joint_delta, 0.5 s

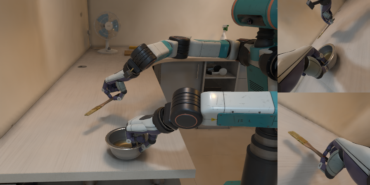R joints 108 -5 -91 57 51 -92 91, 722 74 81, 9 -6 -99, 85 -51 11, 0, tips 19 37 104, 19 58 105, 7 33 70, -8 29 64, -17 31 56. L joints 110 73 -102 90 119 -41 -37, 632 350 44, 16 -13 -98, -75 63 -21, 0, tips 16 -40 122, 27 -52 120, 7 -53 123, -8 -28 67, -17 -30 58. Torso joints 187. Camera 663 922 418, -5 -94 -34, -100 5 1

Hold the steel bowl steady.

R543483483494520596250501t499517487i504481485m500500500r499500499l501500501 L501499500499499497502500t504466480i492514494m498519489r500500496l500499499
